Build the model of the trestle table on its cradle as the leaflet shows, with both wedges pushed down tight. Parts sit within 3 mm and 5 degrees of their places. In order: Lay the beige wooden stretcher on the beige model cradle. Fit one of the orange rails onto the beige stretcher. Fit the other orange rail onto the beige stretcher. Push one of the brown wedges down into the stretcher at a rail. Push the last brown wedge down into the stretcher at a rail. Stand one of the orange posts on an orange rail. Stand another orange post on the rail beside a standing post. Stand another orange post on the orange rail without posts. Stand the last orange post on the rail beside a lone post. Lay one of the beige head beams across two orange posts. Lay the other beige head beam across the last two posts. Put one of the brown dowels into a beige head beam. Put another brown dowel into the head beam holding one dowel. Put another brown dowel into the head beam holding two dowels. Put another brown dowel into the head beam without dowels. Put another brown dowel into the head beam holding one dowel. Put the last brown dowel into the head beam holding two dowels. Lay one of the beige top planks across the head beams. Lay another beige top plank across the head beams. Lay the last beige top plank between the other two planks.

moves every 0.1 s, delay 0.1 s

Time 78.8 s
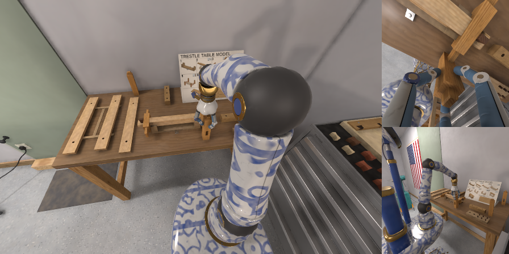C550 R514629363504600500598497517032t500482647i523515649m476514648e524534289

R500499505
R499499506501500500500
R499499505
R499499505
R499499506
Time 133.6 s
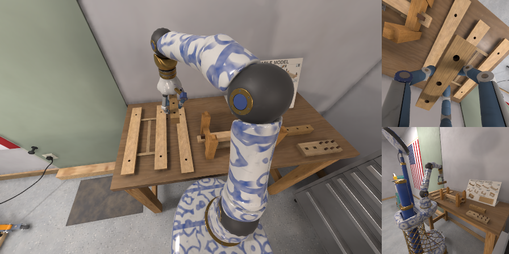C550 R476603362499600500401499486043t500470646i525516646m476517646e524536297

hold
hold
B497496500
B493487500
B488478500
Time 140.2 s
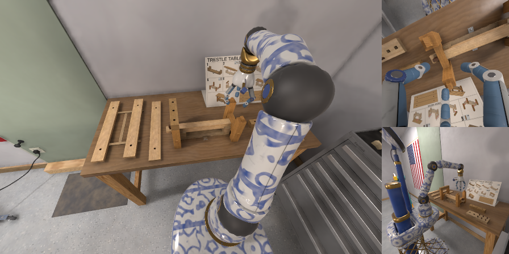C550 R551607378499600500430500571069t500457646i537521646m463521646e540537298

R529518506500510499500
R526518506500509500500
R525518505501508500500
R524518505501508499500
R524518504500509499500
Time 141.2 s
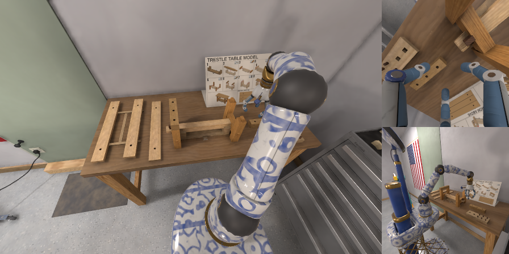C550 R581628384500600500459500591069t500457646i537521646m463521646e552546310

R524519504501508500500
R524518504501509499500
R524518505500509499500
R524519505500508500500e516516509
R523519504501508500500
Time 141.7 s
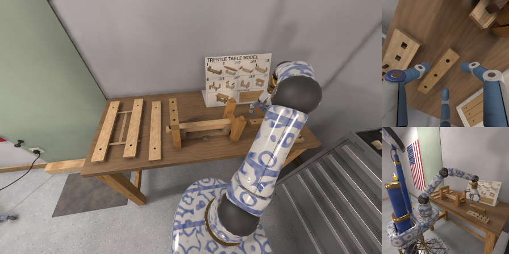C550 R594639387500600499475501597069t500457646i537521646m463521646e559554317

R521516503501507500500
R516512503500505499500
R509507502500503499500
R503502501
hold
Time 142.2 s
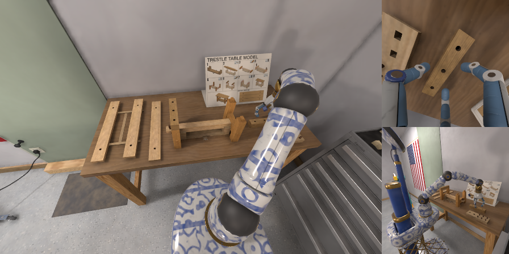C550 R603646388500600500486500599069t500457646i537521646m463521646e565561321

hold
R499507500
R499514500
R500516501501501501500
R500514501
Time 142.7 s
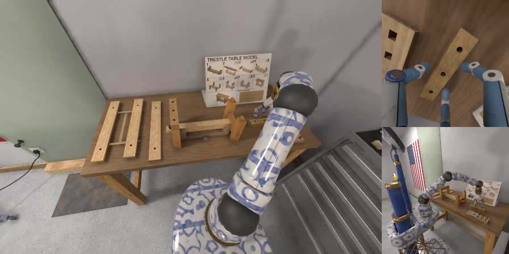C550 R603651389500600500486500599069t500457646i537521646m463521646e565561322

R500508500500500500500
hold
hold
Rt500510500i491495500m509495500
Rt500514500i490494500m509495501
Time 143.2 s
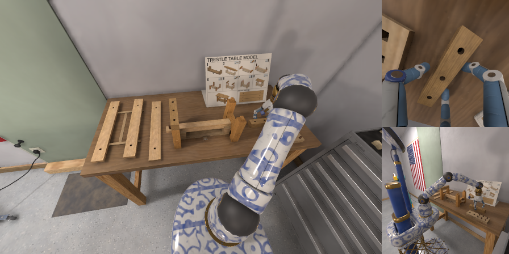C550 R603653389499600500486500599068t500458646i536521646m464521646e566563322

Rt500512500m509495500
Ri495496500m506496500
Rt500507500i494495500m506495500
Rt500510499i492493500m507493500
Rt500512498i491492499m507492499
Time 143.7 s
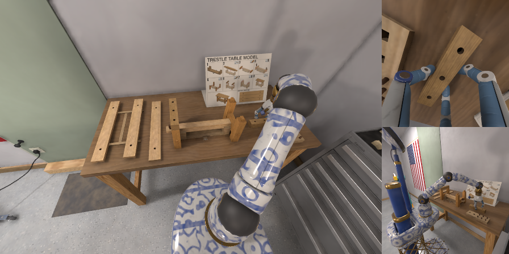C550 R603653389499600500486500599046t500469648i527517647m473517647e566563322

R500501500t500514496i492491498m507490498
Rt500516494i495490496m505489496
Rt500517492i500491497m502489496
hold
hold
R497489499500498500500
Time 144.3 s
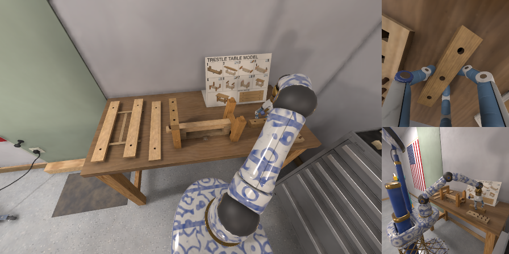C550 R603654389500600500486500599043t500470647i524516647m475516647e566563322

R493475498500494500500
R485462496500487500500
R478453495500481500500
R474447494500478500500
R472446494500477500500
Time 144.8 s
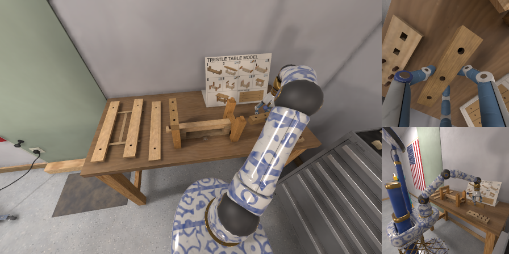C550 R597638387500600501468499595043t500470647i524516647m475516646e561555317

R471448494499476500500
R471450494499475501500
R470455493499474501500
R469462493500473500500
R468471493500473500500
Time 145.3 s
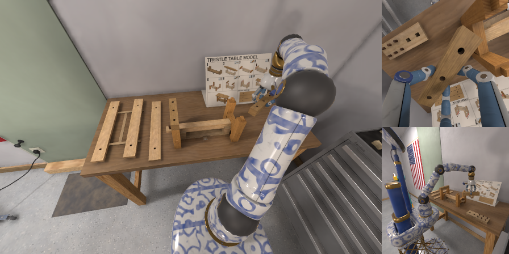C550 R581611384500600501429499570043t500470647i524516647m475516646e553545307

R469479493499473500500
R470488493499473500500
R469495493499474500500
R469500493499474501500
R470503494500474501500
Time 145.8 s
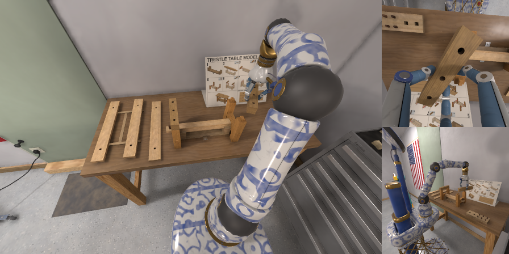C550 R564601380501600500403501525043t500470647i524516647m475516646e546539300

R473505494500476500500
R477506494500480500500
R486509497500489500500
R496512499500496500500
R499508500
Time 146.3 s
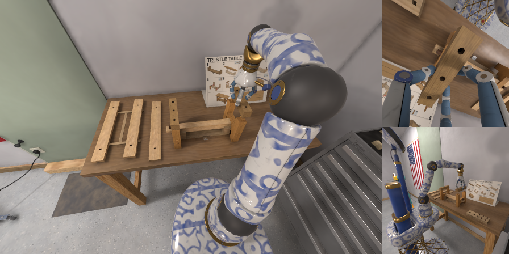C550 R551605377501600501401501486043t500470647i524516647m475516646e542536296

hold
R500499500
hold
hold
hold
R500501500
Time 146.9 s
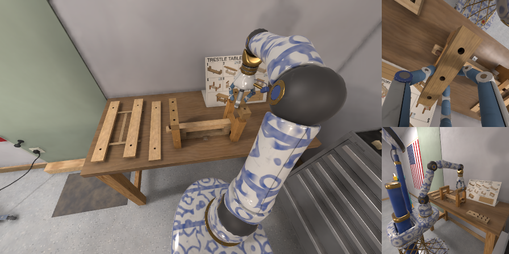C550 R551607377500600501401500485043t500470647i524516647m475516646e542537296

R500503500499500501500
R500504500
R500503500
R500503500
R500503500
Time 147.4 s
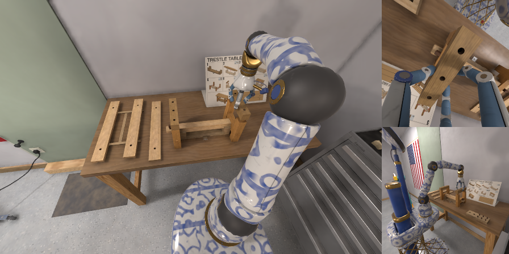C550 R551609377499600500401499485043t500470647i524516647m475516646e543537296

R500504500
R500504500
R500505500
R500505500
R500505500
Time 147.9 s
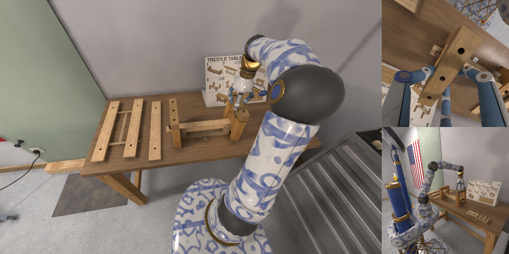C550 R551612377499600500401499485043t500470647i524516647m475516646e543537297

R500504500
R500502500
R500501500
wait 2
Rt500501500i501499500m499499500
Rt500501500i500499500m500499500
Rt500499500i501500500m499500500
Ri502500500m498500500
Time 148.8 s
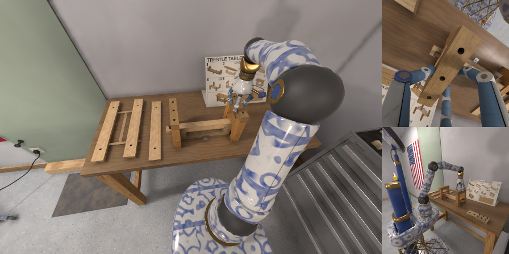C550 R551614377499600500401499485046t500468647i525517647m474517647e543537297

Rt500499500i503501500m498501500
R500499500t500498500i503501500m497501500
R500492500t500492500i509503500m492503500
R500485500t500490500i511504500m489504500
R500484499i508503500m492503500
R500487500
R500492500
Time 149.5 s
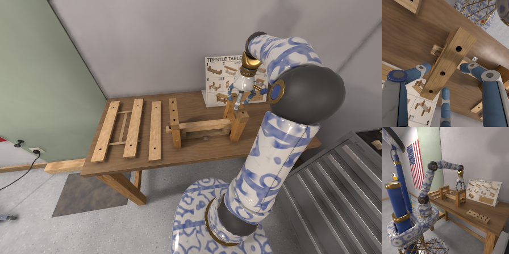C550 R551609377499600500401499485067t500458647i536521647m464521647e543537296

hold
hold
hold
R504490499500505500500t500506500i495496500m505497500
R510481498500512500500t500512500i490494500m509494500
